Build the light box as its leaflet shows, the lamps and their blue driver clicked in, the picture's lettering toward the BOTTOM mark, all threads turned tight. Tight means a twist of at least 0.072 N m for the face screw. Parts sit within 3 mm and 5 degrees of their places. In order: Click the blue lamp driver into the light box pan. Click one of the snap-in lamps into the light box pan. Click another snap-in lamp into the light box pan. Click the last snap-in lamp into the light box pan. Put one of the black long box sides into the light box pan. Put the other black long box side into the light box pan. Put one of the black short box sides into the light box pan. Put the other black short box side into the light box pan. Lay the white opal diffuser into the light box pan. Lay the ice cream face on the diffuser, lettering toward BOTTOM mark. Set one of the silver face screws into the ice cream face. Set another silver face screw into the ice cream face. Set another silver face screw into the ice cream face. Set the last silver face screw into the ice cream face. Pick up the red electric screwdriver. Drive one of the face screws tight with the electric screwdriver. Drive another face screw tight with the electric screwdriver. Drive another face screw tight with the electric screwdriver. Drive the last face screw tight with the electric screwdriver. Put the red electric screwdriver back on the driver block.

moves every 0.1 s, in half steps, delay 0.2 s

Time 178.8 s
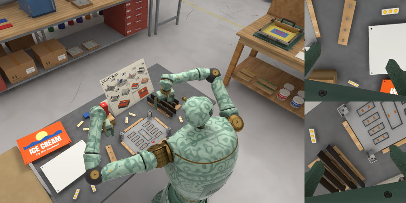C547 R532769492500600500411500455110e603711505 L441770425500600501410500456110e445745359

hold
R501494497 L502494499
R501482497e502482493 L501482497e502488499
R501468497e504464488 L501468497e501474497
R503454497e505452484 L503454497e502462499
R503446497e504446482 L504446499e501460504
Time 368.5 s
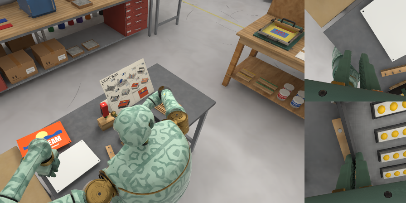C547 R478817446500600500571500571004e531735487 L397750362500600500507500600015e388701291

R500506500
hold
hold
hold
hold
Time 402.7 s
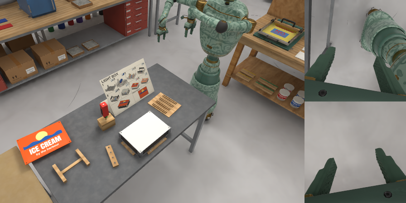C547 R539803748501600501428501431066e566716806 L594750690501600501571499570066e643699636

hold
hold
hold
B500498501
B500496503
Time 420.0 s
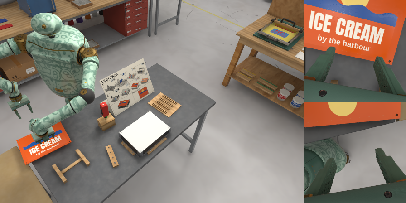C547 R307791478514597481427498431066e234721522 L352791434482595524580500560066e418723464

R593498451496516493500
R559498469496510495500
R522498490
hold
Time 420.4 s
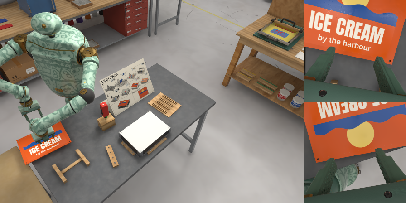C547 R327791468517596477420500440066e250725509 L352791434482595524580500560066e418723464

hold
hold
hold
R499500498
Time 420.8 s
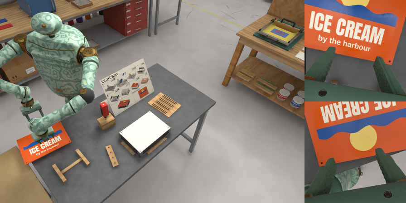C547 R328791467518596476420500441066e252725507 L352791434482596524580500560066e418723464

R497500499
hold
hold
hold
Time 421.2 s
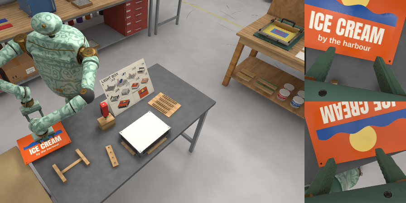C547 R327791467518596476420500441066e252725507 L352791434482596524580500560066e418723464

R490530514509500508500 L507530489489502493500
R481562525517500513500 L514560478480502486500
R478578529522500516500 L516572473477502482500
R478576529523500518500 L516570471475500483500e482532504
R480572528520500516500 L515568476478500484500
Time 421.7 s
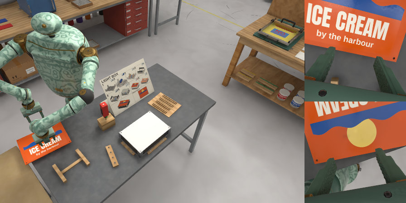C547 R325799470512598484420500440066e255729507 L354799431489598515581500559066e415726464

R483570525520500514500 L514566478481500487500
R488560515511500509500 L508556487487502492500
R494550508 L503546497
R499528503 L500526500
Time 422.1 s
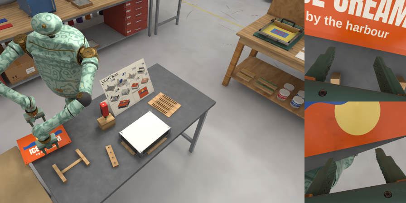C547 R321813475502600498420500440066e259733505 L356812427498600503581500559066e412732465

hold
hold
hold
R503500497 L497498503500498500500
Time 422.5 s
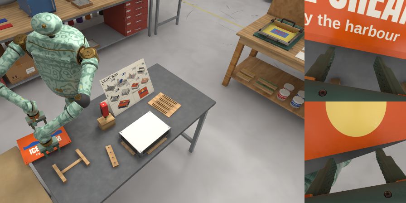C547 R321820476500600500420500440066e261737506 L357818426500600500581500559066e409735466

R508500493 L494498506
R510500492 L492500509500498500500
R508498493 L492500509
R506498494 L493500511
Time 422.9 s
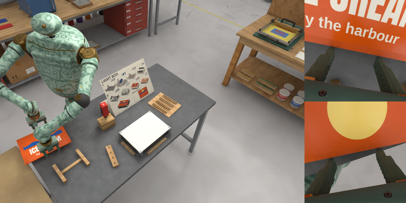C547 R322820475500600500420500440066e262737506 L356818427500600500580500559066e409735466

R509498489 L492498513
hold
L490500514
hold
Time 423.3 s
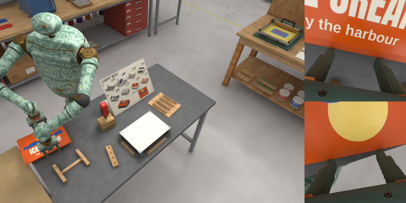C547 R322820475499600501420500440066e263737505 L356818427501600498580500560066e409735466

hold
R507460489 L487462513
R507424489 L487424513
R509402489 L489404512
R510402492 L490408514
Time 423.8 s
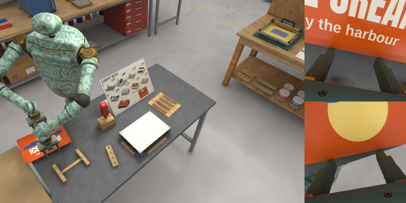C547 R322818475499600502420500440066e263736504 L356816427502600498580500560066e410733466

R508402491 L487408513
R508402491 L489406512
R508402491 L489406512
R508402493 L489406512
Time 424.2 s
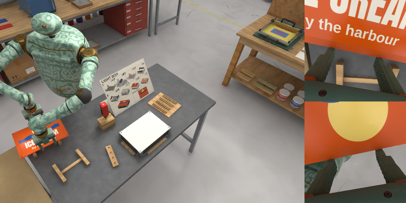C547 R322799474499600501419500441066e260724503 L356796427502600498581500559066e414721464

R508402491 L489406512
R508402491 L489404512
R508402493 L489406512
R506402494 L489404512
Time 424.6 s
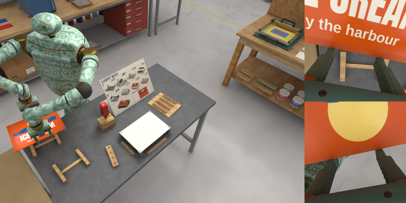C547 R322779474499600501419500441066e258712503 L356777427502600498581500559066e417710463

R506402494 L489404512
R506408494 L489410512
R506440494 L489442512
R508474493
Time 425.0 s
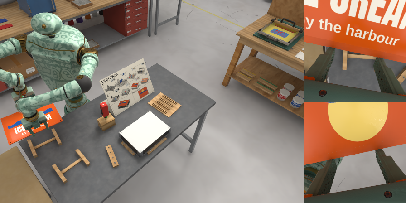C547 R322760474499600501419500441066e258700504 L356758427501600498581500559066e417699465

hold
hold
L491496511
hold
